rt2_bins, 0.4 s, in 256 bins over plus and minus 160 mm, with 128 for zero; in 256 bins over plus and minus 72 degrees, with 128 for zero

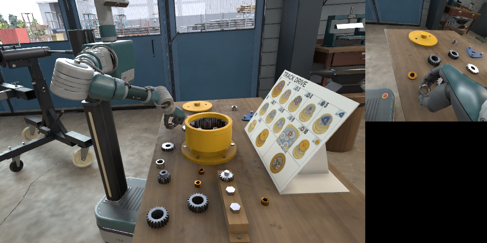R 354 -90 31, -33 18 -93, 49 87 0, 23, tips 15 29 124, 24 66 125, 6 67 125, -10 40 61, -21 40 55. Base. Camera 685 -966 453, -27 88 -40, 96 27 -6

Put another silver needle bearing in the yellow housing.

0 163 104 179 128 128 124 233 128 128 128 128 128 128 128 128 128 128 128 126 128 128 126 128 128 128
